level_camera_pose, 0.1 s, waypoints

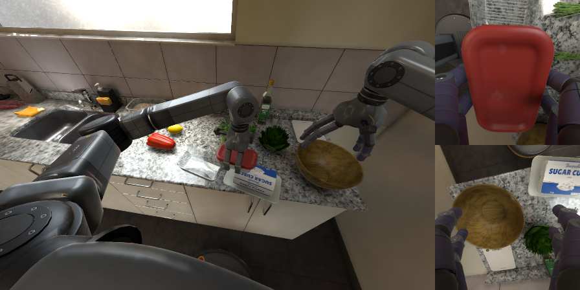R 399 375 346, 0 100 0, -95 0 32, 151, tips 22 -87 176, 22 87 176, -22 87 176, -22 -87 176. L 79 495 372, 2 100 -3, 36 2 93, 66, tips 22 42 176, 22 -43 176, -22 -43 176, -22 42 176. Camera 628, 0 73 68, 100 0 0
R600594336500600500405500532151t500500500i500500500m500500500r500500500 L520624343502600497536502593066t500500500i500500500m500500500r500500500

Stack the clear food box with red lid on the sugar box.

R599594336500600500405500532151 L537626341503600497536502593052t500492499i500514498m500514498r500487498
